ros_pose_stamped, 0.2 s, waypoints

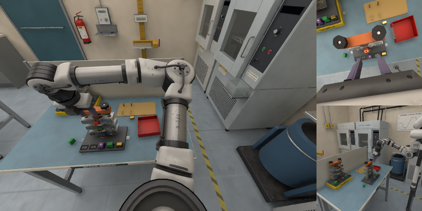R 564 342 272, 30 5 -95, 16 -99 -1, 43. Base. Camera 252 8 646, 72 7 -69, 9 -100 0
pose: {position: {x: 0.5637, y: 0.3422, z: 0.2723}, orientation: {x: -0.985, y: -0.078, z: -0.153, w: 0.015}}
gripper: {position: 0.0426}
base: {forward: 0.0000, left: 0.0000, turn_left: 0.000}

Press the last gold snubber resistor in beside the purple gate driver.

pose: {position: {x: 0.6141, y: 0.3176, z: 0.2976}, orientation: {x: -0.990, y: -0.082, z: -0.118, w: 0.012}}
base: {forward: 0.0000, left: 0.0002, turn_left: 0.000}
